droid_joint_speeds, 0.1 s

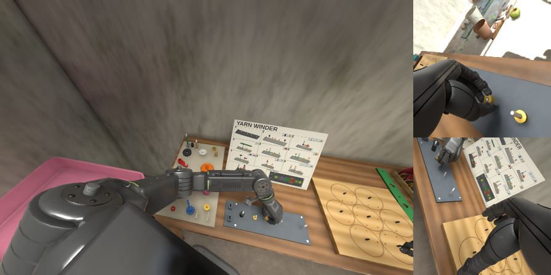R joints -29 77 23 94 111 -65 -65, 400 -462 209, 0 0 -100, 58 82 0, 81, tips 13 -10 103, 18 89 104, 3 90 105, -11 90 102, -24 88 86. L joints 38 9 -67 80 66 -64 -51, 389 -106 47, 0 0 -100, 26 97 0, 8, tips 13 -28 104, 20 -49 105, 5 -47 105, -8 -35 47, -18 -35 43. Torso joints 808. Base. Camera 123 37 700, 61 34 -72, 49 -87 0

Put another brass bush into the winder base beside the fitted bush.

[0.00, 0.00, 0.00, 0.00, 0.00, 0.00, 0.00, 0.00, 0.000, 0.000, 0.000, 0.000, 0.000, 0.000, 0.000, 0.000, 0.000, 0.000, 0.000, 0.000, 0.000, 0.000, 0.000, -0.02, -0.01, -0.01, -0.05, 0.00, 0.03, -0.04, 1.00, 0.000, 0.000, 0.000, 0.000, 0.000, 0.000, 0.000, 0.000, 0.000, 0.000, 0.000, 0.000, 0.000, 0.000, 0.000, 0.000, 0.000, 0.000, 0.00]
